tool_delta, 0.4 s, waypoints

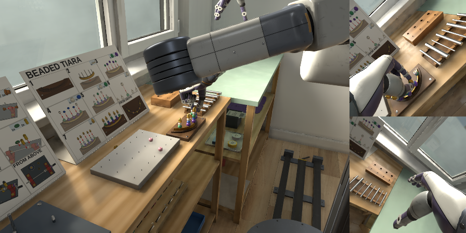R 227 119 1152, 0 100 0, -89 0 45, 96, tips 15 -12 123, 21 106 124, 4 106 125, -13 107 122, -28 104 102. L 72 397 887, 7 99 8, 75 0 -66, 0, tips 15 -36 125, 16 -59 126, 7 -44 69, -10 -41 61, -22 -40 55. Base. Camera 475, 0 44 90, 100 1 0

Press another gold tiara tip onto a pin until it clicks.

R500500500 L500500501500500500505t500505500i499495500m500500500r500500500l500500502 B500499500
